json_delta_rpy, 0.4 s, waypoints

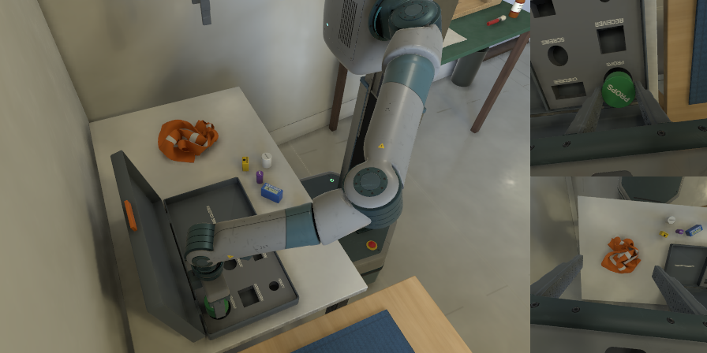R 477 -213 463, 0 0 -100, 0 100 0, 128. L 651 490 73, 0 0 -100, -7 100 0, 56. Base. Camera 680 922 1005, -22 -63 -75, -94 33 1

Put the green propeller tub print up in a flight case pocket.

{"right": {"position": {"x": 0.0, "y": -0.1, "z": 0.0}}, "left": {"position": {"x": -0.9, "y": -0.2, "z": -1.9}, "rotation": {"roll": 0.1, "pitch": -0.1, "yaw": 0.0}, "grip": 0.36}}
